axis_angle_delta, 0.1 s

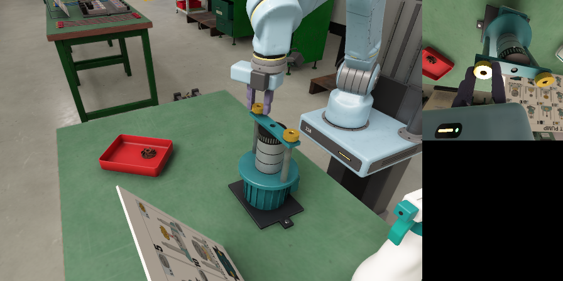R 572 182 1060, 0 0 -100, -46 89 0, 28. Camera 901 626 1364, -33 -74 -58, -90 43 -2

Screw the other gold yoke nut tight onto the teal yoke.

position: 0.7 0.2 0.0; rotation: -0.02 0.00 -1.00 28.0; gripper: 0.0
